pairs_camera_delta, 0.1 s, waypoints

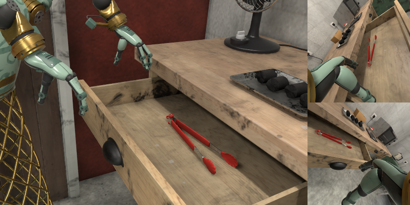R -189 3 630, -5 90 44, 95 17 -24, 81, tips 13 -10 103, 18 89 104, 3 90 105. L -66 -113 915, -5 90 44, -96 -17 24, 81, tips 13 10 103, 18 -89 104, 3 -90 105. Camera 468, 5 -90 -44

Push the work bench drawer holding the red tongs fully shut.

L: position x=-2 y=+1 z=-3 rotation rx=+0.4 ry=+1.0 rz=+0.4 thumb thumb_x=+0 thumb_y=-5 thumb_z=+1 index index_x=+0 index_y=+5 index_z=+1 middle middle_x=+0 middle_y=+5 middle_z=+0
